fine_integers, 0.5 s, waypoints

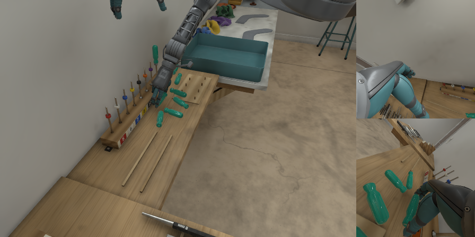R 403 -237 39, 17 -16 -97, 72 70 1, 85, tips 15 -5 125, 24 99 126, 6 91 125, -10 42 57. L 514 -7 492, 0 0 -100, -100 0 0, 96, tips 15 12 123, 21 -106 124, 4 -106 125, -13 -107 122. Base. Camera 669 602 667, -30 -70 -65, -92 39 0
40346,-23719,3898,11425,26901,-1222,8489,1478,-491,12497,2381,9882,12638,580,9114,12536,-1019,4191,5732,51441,-717,49244,22209,-22211,8,9600,1511,1200,12309,2106,-10572,12421,400,-10627,12528,-1251,-10685,12156,0,0,0

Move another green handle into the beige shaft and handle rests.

39678,-17175,6357,15721,25617,-1174,6989,1513,441,12628,2296,9456,12704,616,8411,12441,-1019,4291,5532,51441,-687,49243,22213,-22212,3,9600,1511,1200,12309,2106,-10572,12421,400,-10627,12528,-1251,-10685,12156,19,11,3
